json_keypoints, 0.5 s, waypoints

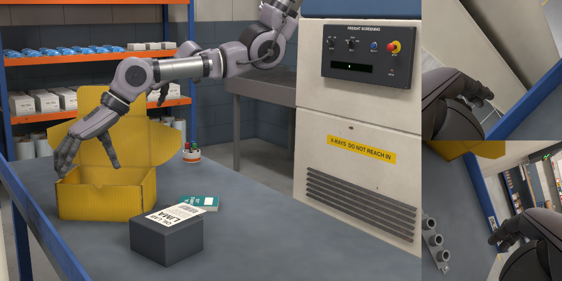R 336 -401 199, 30 -43 -85, 90 43 10, 86, tips 15 -3 125, 25 97 125, 5 97 125, -11 40 66, -27 38 59. L 599 169 179, 0 0 -100, -100 0 0, 96, tips 15 12 123, 26 -105 124, 5 -106 125, -16 -106 122, -40 -102 103. Base. Camera 700 1215 505, -33 -91 -26, -94 34 -1
{"right": {"points": [299.3, -349.4, 300.8, 288.5, -424.2, 193.8, 383.1, -378.7, 204.4], "thumb": [15.0, -3.4, 124.6], "index": [25.1, 96.9, 125.3], "middle": [5.0, 97.2, 125.3], "ring": [-11.3, 40.0, 66.0], "little": [-27.0, 37.5, 59.4]}, "left": {"points": [599.3, 168.6, 298.8, 541.4, 168.5, 178.7, 657.4, 168.6, 178.8], "thumb": [15.0, 12.0, 123.1], "index": [25.9, -105.4, 124.4], "middle": [5.0, -106.2, 125.3], "ring": [-16.1, -106.3, 121.7], "little": [-39.7, -102.0, 103.2]}, "base": [0.0, 0.0, 0.000]}

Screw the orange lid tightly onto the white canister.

{"right": {"points": [330.1, -497.8, 191.8, 283.1, -522.2, 71.7, 378.3, -475.0, 71.9], "thumb": [15.0, -3.7, 124.6], "index": [25.3, 97.0, 125.3], "middle": [5.0, 98.1, 125.3], "ring": [-11.3, 40.0, 66.7], "little": [-27.0, 37.5, 59.9]}, "left": {"points": [599.5, 168.3, 298.9, 541.5, 168.3, 178.8, 657.5, 168.3, 178.9]}, "base": [0.1, 0.2, 0.000]}
